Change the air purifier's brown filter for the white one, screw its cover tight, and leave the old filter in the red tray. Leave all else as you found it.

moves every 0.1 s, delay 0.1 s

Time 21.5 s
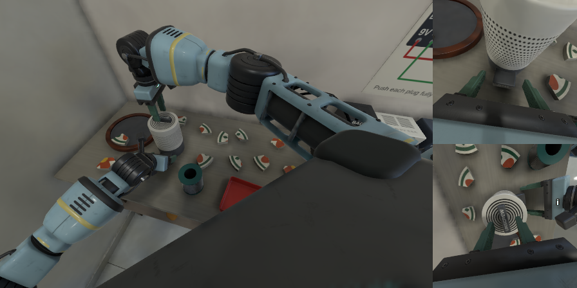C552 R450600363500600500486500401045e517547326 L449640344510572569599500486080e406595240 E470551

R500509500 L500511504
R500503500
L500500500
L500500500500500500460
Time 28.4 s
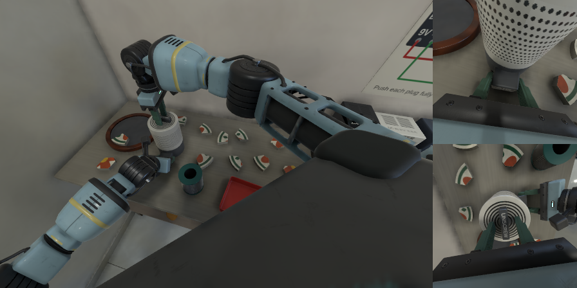C552 R450603363500600500486500401028e517548326 L449644346510572569599500486050e408595240 E470551

R500499500500461500500
R500500500500451500500
R500500500500450500500
R500500501500450500500
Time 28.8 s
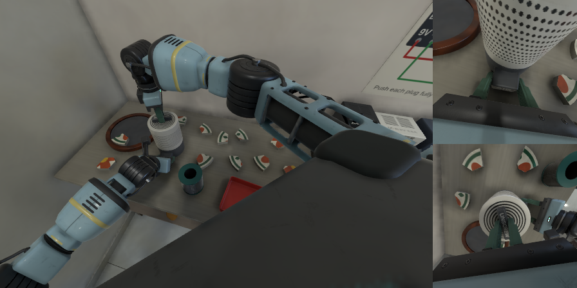C552 R450603363500600500542500409015e517548326 L449644346510572569599500486050e408595240 E470551

R500500501499450500500
R500500501500450500500
R500500500500450500500
R500500501500450500500
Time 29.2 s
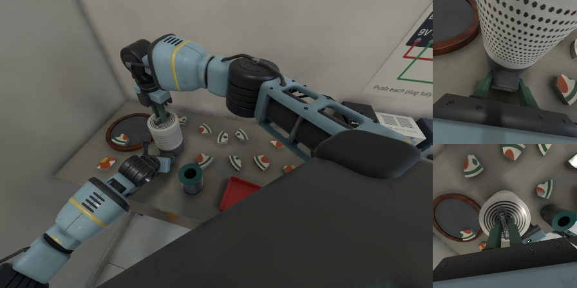C552 R450603363500600500592500462015e517547326 L449644346510572569599500486050e408595240 E470551

R500500501500450500500
R500500501500450500500
R500500501500450500500
R500500501499450500500
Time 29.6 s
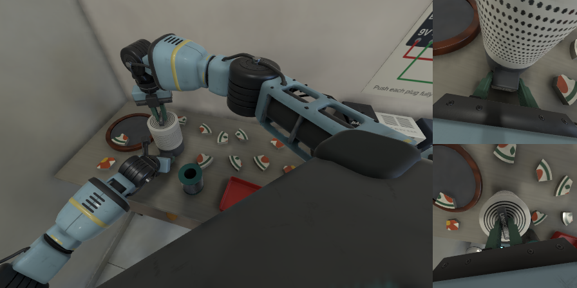C552 R450603363500600500594500535015e518547326 L449644346510572569599499486050e408595240 E470551

R500500501499450500500
R499500500500450500500
R499500500500453500500
R499500500499463500500
